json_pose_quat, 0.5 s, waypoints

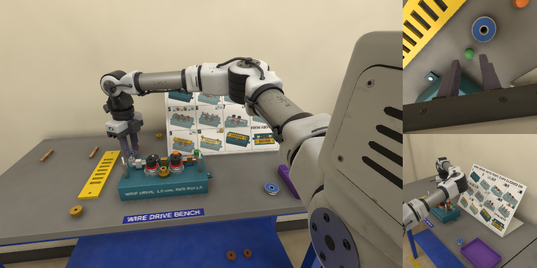R 724 361 55, 1 0 -100, 87 -50 1, 30. Base. Camera 143 184 412, 88 -9 -47, -11 -99 -1
{"arm": {"position": [0.724, 0.361, 0.055], "rotation": [0.002, 0.866, 0.501, 0.003], "gripper": 0.030}, "base": [0.000, 0.000, 0.000]}

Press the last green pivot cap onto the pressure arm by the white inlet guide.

{"arm": {"position": [0.724, 0.361, 0.016], "rotation": [0.005, 0.863, 0.505, 0.003]}}
